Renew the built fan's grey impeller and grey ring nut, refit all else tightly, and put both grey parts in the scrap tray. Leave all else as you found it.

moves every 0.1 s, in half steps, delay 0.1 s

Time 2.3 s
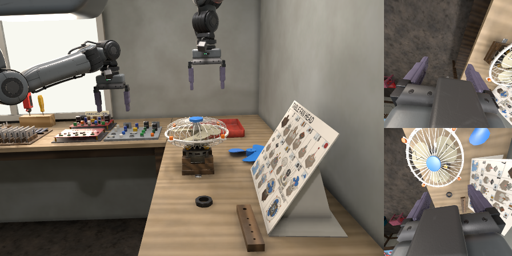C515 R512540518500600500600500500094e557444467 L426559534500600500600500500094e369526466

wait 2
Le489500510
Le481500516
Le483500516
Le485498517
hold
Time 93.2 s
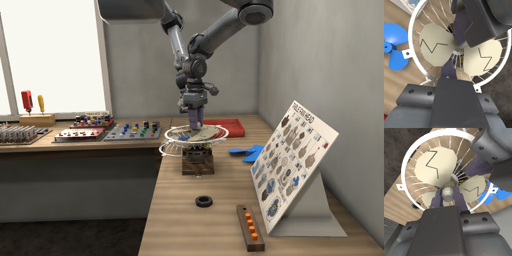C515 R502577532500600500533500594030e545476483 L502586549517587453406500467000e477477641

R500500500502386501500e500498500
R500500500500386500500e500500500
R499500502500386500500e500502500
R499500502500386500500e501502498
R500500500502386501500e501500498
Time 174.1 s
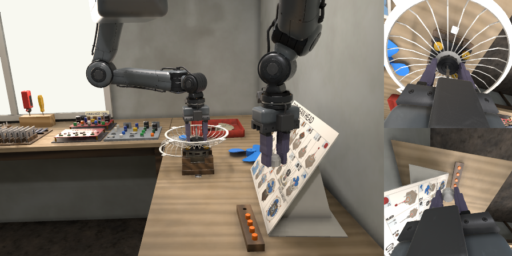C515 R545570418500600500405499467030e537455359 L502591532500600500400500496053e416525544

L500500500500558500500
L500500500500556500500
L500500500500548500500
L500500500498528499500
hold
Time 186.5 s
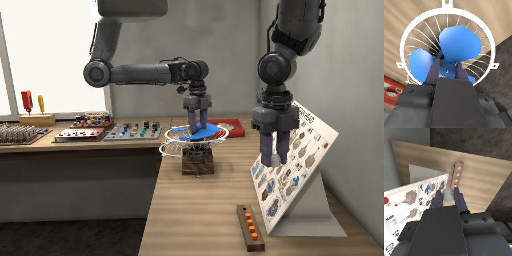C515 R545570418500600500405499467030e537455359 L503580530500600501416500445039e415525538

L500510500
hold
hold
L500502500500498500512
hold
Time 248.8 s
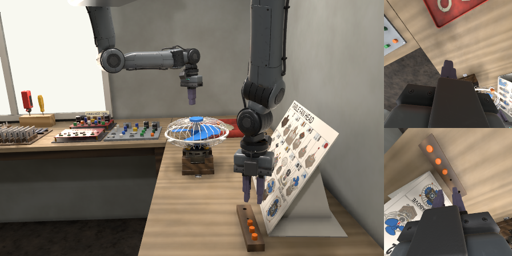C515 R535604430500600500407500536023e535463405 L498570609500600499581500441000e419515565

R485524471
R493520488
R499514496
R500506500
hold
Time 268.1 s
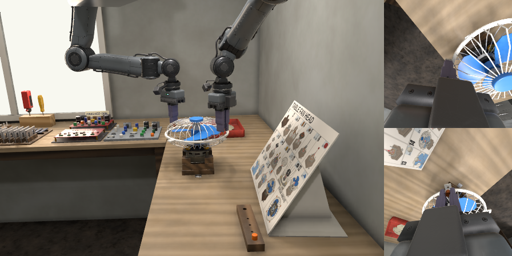C515 R524575509500600500429500429012e552465454 L479578555500600501570500429000e390512566

R500506500
R500508500
R501508498
R501508498
R500508500
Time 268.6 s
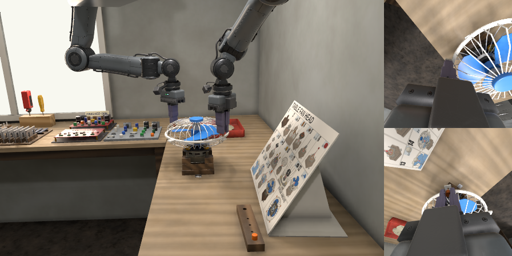C515 R524577509500600500429500430012e552466454 L479578555500600501570500429000e390512566

R500506500
R500506500
R500506500
R500504500
R500504500
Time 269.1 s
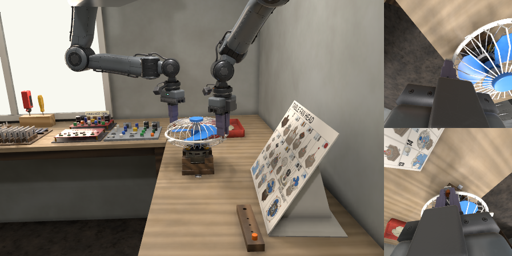C515 R524579509500600500429500430012e552467454 L479578555500600501570500429000e390512566

R500506500
hold
R498504499
R500506500
R500508500
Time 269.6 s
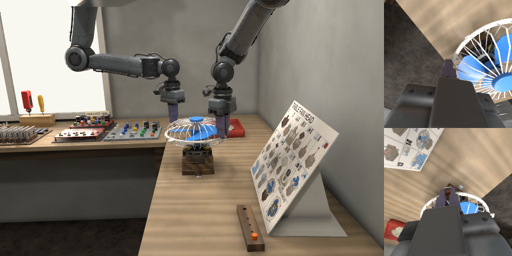C515 R524580509500600500429500430012e551467454 L479578555500600501570500429000e390512566

R500508500
hold
hold
L500504500
L498506499
R500504500 L498508499
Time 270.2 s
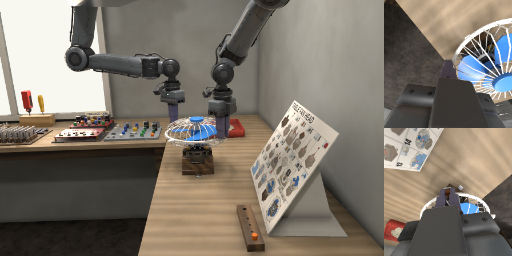C515 R524581509500600500429500430012e551468455 L479578555500600501570500429000e390512566

R501508498 L498510499
R501512498 L498512499
R501516498 L498516499
R501518498 L498518499
R501520498 L500520500
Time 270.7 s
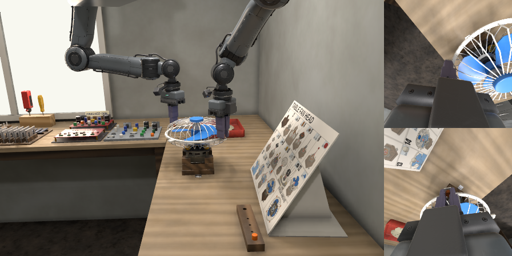C515 R524581510500600500429500429012e551468455 L479579555500600501570500429000e390512565

hold
hold
R499514498 L498514499
R499508498 L498510499
R501504498 L498502499
R501500498 L500494500
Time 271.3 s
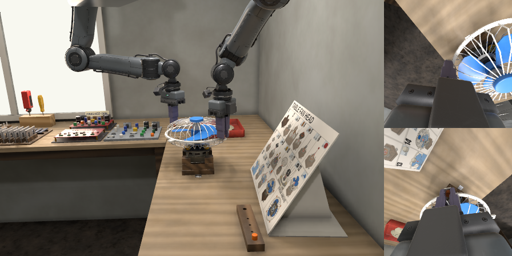C515 R524581509500600500429500429012e551468455 L479579555500600501570501429000e390512566

L500494500
L500496500
hold
hold
R501500498500498500511 L502490501
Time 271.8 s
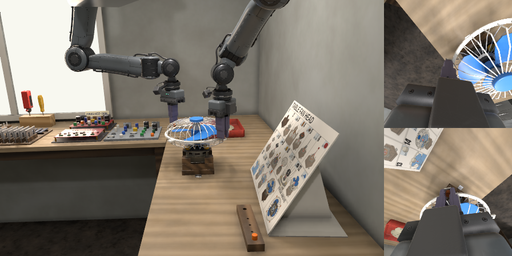C515 R524581509500600500429500430012e551468454 L479578555500600501570500429000e390512566

R501498498 L506478500
R500488500 L525470500
R502478499 L548468498
R505472489500504500500 L575474497
R502476476500510500500 L594482498
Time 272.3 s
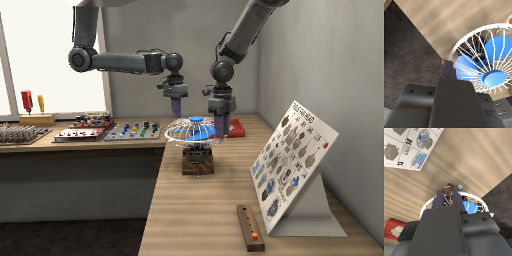C515 R524578509500600500429500429023e552465453 L487571555500600501570500429000e399514566

R505492450500516500500 L602490498
R507510427500524500500 L601498500498498499500
R507524409500530500500 L598506499
R508532401500532500500e483492417 L589508499500500500500
R509534397500532500500 L575510499
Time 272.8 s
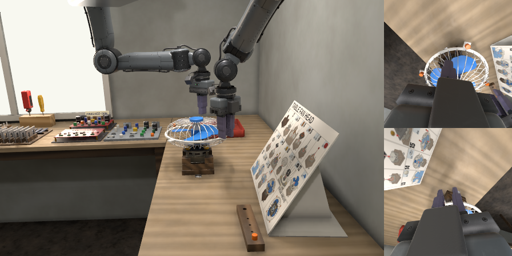C515 R526579491500600500416500446023e550463434 L514570555500600500571500429000e426514561

R509534397500532500500 L556514500
R507536394500534500500 L531518500
R507536394500534500500 L516522500
R510534397500534500500 L508524500
R510532397500534500500 L502520501
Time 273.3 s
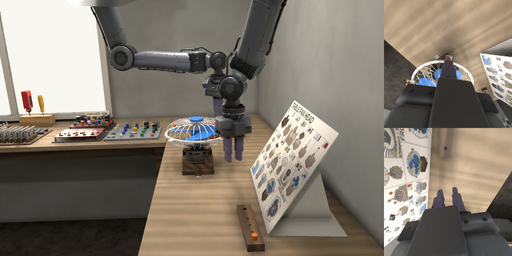C515 R528588462500600500403500475023e542461413 L525575555500600500571500429000e435512560

R509534395501534498500 L500514500
R509534395501534498500 L498510499
R509534395500534500500
R510534397500532500500
R509534401500532500500
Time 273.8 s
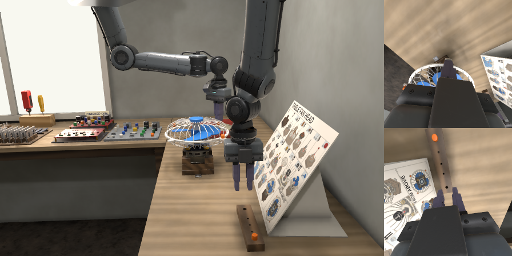C515 R531598433500600500400500507023e534459401 L525577555500600500571500429000e435512560

R508532405500530500500
R507532417500526500500
R507530434501522498500e493516502
R505526458501514498500
R504520478500508500500
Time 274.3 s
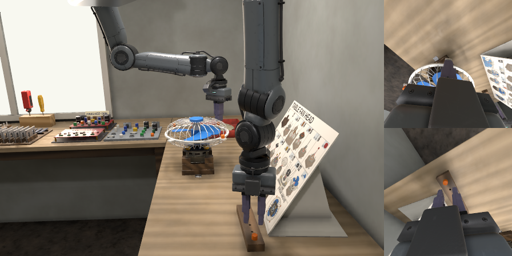C515 R533606411501600500405501531023e530462400 L525577555500600500571500429000e435512560

R500514492
R501510498
hold
hold
hold
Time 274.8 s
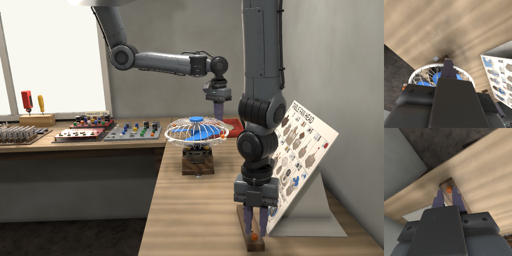C515 R533609409500600500406500533023e530464401 L525577555500600500571500429000e435512560

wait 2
R498506499
R494514498
R494516500
R498514501
R502510501
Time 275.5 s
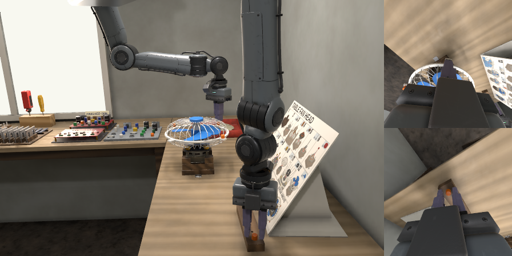C515 R533612409500600500406500533023e530467403 L525577555500600500571500429000e435512560

R502506501
R500504500
hold
hold
R500500500500500500477
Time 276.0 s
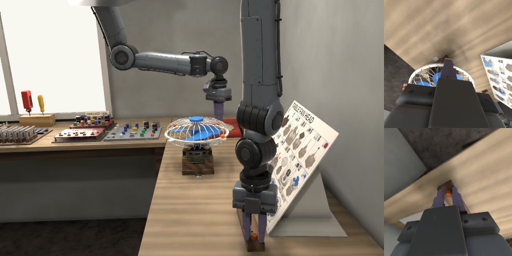C515 R533613409500600500406500533023e530468403 L525577555500600500571500429000e435512560

hold
hold
hold
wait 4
R500494500
R500488500
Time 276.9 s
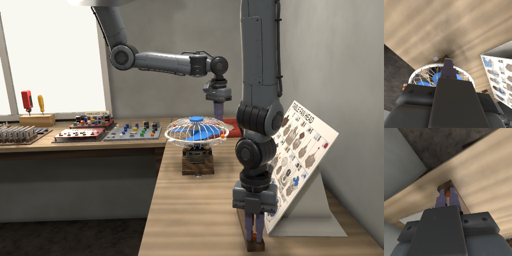C515 R533613409500600500406500533012e530468403 L525577555500600500571500429000e435512560

R500482500
R499478502
R496474507502502501500
R490470516
R480468538500504500500
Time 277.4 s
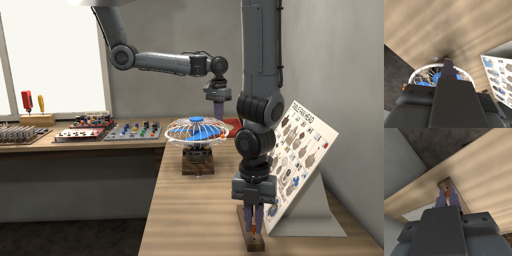C515 R532606411500600500406500534012e530462399 L525577555500600500571500429000e435512560

R470468558500508500500
R461470577500510500500
R455470585500510500500
R451470591499512502500
R450468594499512502500e514510518
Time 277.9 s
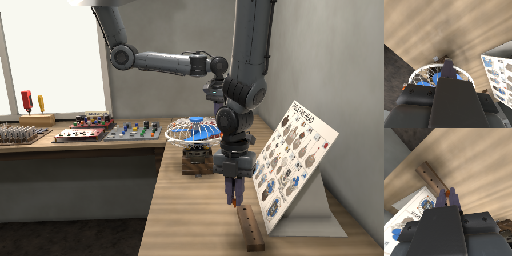C515 R521598432500600500410500543012e531459399 L525577555500600500571500429000e435512560

R450468594500512500500e516516525
R450470594500512500500
R448470594500512500500
R450468594500512500500
R451468593500512500500
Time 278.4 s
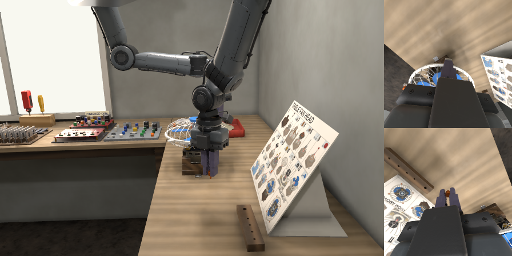C515 R507589458500600500415500553012e535466407 L525577555500600500571500429000e435512560

R451470593500512500500
R448470594500512500500e515550570
R450468596500512500500e514554582
R452468595500512500500e505558590
R451470593499512502500e495560598
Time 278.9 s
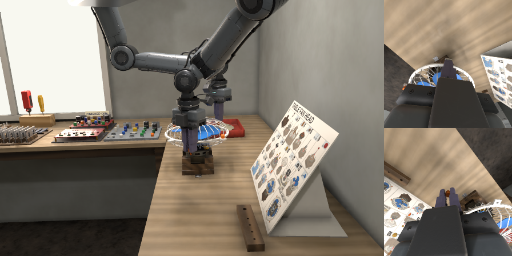C515 R493580484500600501422500562012e537480426 L525577555500600500571500429000e435512560

R451472591499512502500e487558606
R452472589498512499500e483552613
R456478580498510499500e489532619
R464488565498508499500e500510612
R479498542500506500500e502498579
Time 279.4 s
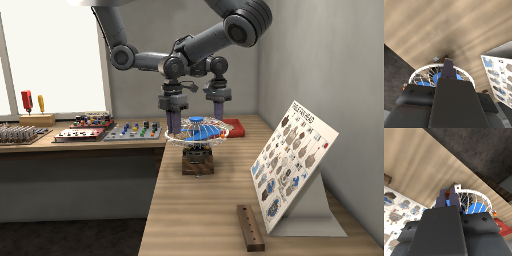C515 R481574506500600500428500569012e535490457 L525577555500600500571500429000e435512560

R488506524500504500500e501498542
R494510509e500500516
R499508502
hold
R501502498
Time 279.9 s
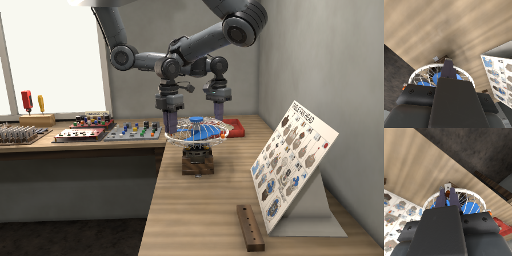C515 R479575509500600500429500571012e535490462 L525577555500600500571500429000e435512560

hold
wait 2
R500502500
R500506500
R498508499
R498508499
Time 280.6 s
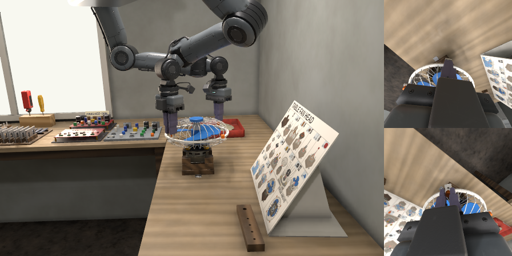C515 R479576509500600500429500571012e535490462 L525577555500600500571500429000e435512560

R498508499
R500508500
R500508500
R500506500
R500504500
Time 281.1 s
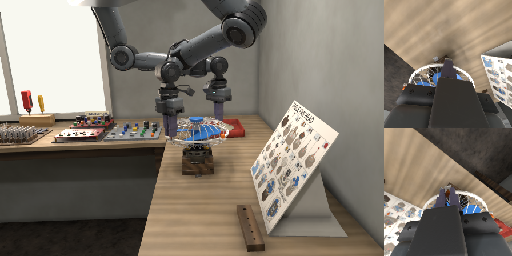C515 R479578509500600500429500570012e534491461 L525577555500600500571500429000e435512560

R500504500
R500504500
R500506500
R500506500
R500504500
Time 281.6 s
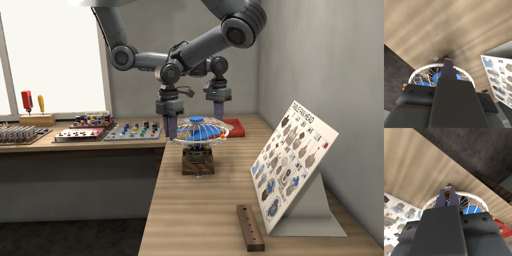C515 R479580509500600500429500571012e534491461 L525577555500600500571500429000e435512560

R500504500
R500508500
R500508500
hold
hold
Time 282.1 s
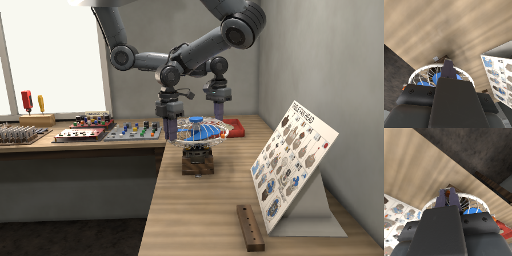C515 R479581509500600500429500571012e534491461 L525577555500600500571500429000e435512560

L500506500
L500510500
R500504500 L500510500
R500508500 L498510499
R500512500 L498512499
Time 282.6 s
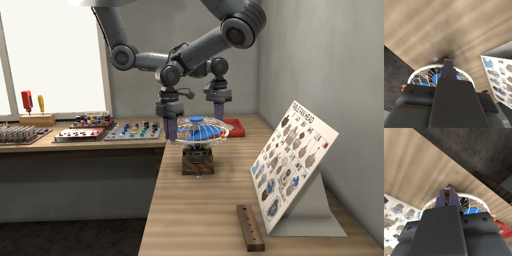C515 R479581509500600500429500571012e534491461 L525578555500600500571500429000e435512560

R500516500 L496516501
R501518498 L496518501
R501520498 L496520501
R501520498
hold
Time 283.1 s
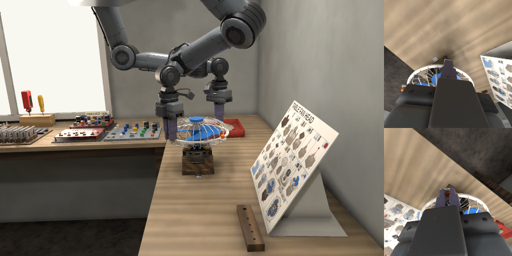C515 R479581509500600500429499570012e533491461 L525579554500600500571500429000e435512560

R501514498 L495516503500500500500
R502508499 L495510503
R502504499 L495502503
R502500499 L495496503
L496494501
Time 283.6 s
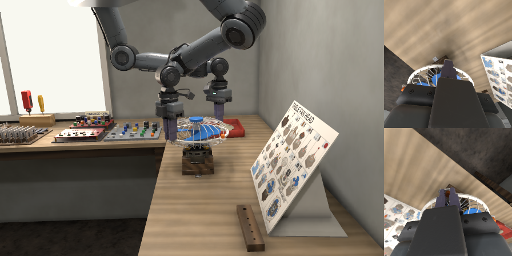C515 R479581509500600500429500571012e534491461 L525578555500600500571500429000e435512560

hold
R500500500
hold
R500500500500500500511 L502498501
L502488501
R500498500 L503476503500500500540
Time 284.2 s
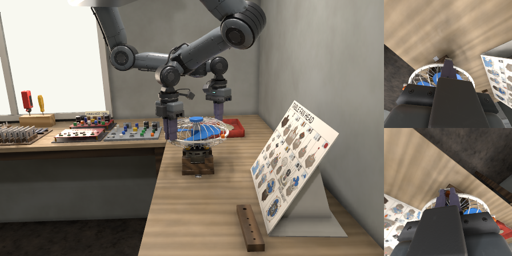C515 R479581509500600500429500571012e534491461 L525577555500600500571500429000e435512560

R500490500 L507460514500500500540
R500480500 L514448526500500500540
R500472500 L518444534500500500540
R495466497498500499540e510486523 L520446534500500500540
R476464488498500499540e514480543 L514458526500500500540
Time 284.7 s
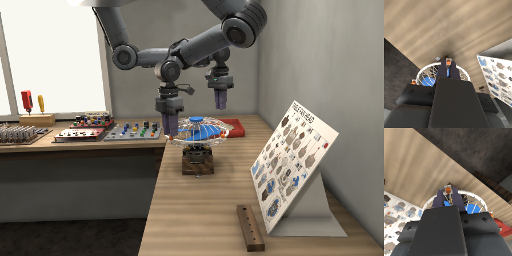C515 R478575509500600500429500571037e535489463 L528563561500600500570500429025e438511562

R462464480500500500529e512476557 L509474519500500500540
R445464467e506476572 L504488509500500500527
R434464460e493476591 L503492505
R429466456e476478607
R429466456e458480619
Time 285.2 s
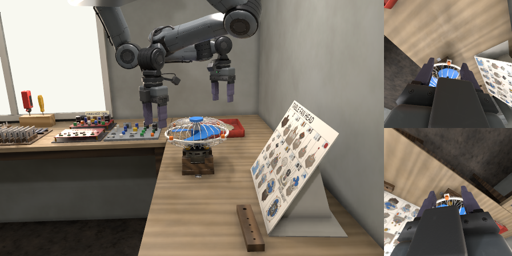C515 R463565500500600500429500571066e534483485 L530559564501600500571499429066e439511563

R438470461e448480612
R450478468e444480595
R466486479e456484567
R480490489e468488541
R487494493e481490526
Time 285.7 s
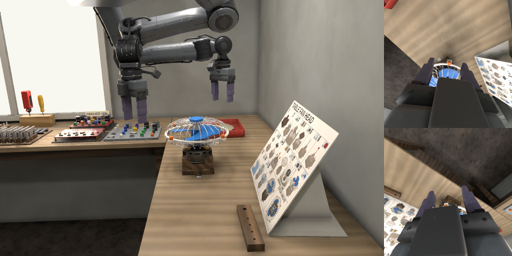C515 R452559493500600500429500571066e522479507 L530559564500600500571500429066e439511563

R493498494e487490519
R497498497e493494511
hold
hold
hold
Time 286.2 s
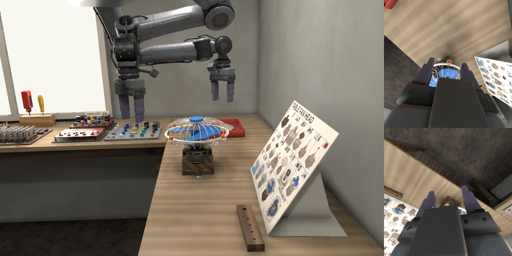C515 R451559492500600500429500571066e520477509 L530559564501600500571499429066e439511563

hold
hold
hold
hold
hold
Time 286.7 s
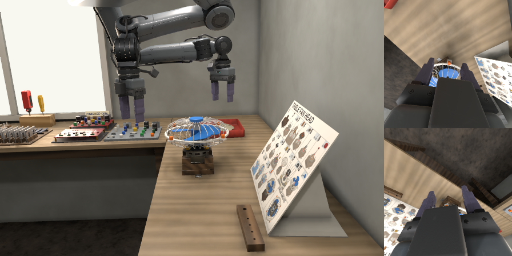C515 R451559492500600500429500571066e521477509 L530559564501600500571499429066e439511563

hold
hold
hold
hold
hold
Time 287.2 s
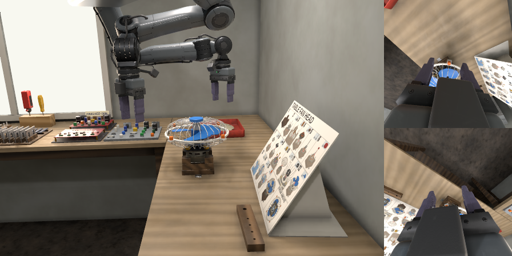C515 R451559492500600500429500571066e521477509 L530559564501600500571499429066e439511563

done
